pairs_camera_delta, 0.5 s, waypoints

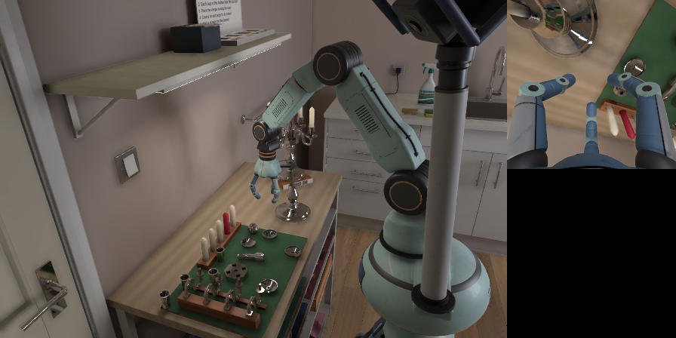R 54 95 1325, 4 90 43, -51 39 -77, 55, tips 0 -36 146, 31 18 146, -30 18 146. Base. Camera 775, -4 -90 -43

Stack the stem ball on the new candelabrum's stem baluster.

position x=-59 y=+81 z=-51 rotation rx=+0.0 ry=-2.4 rz=-1.4 grip=+1 thumb thumb_x=+0 thumb_y=+0 thumb_z=+0 index index_x=+0 index_y=+0 index_z=+0 middle middle_x=+0 middle_y=+0 middle_z=+0 | base forward=+0 left=+0 turn_left=+0.0
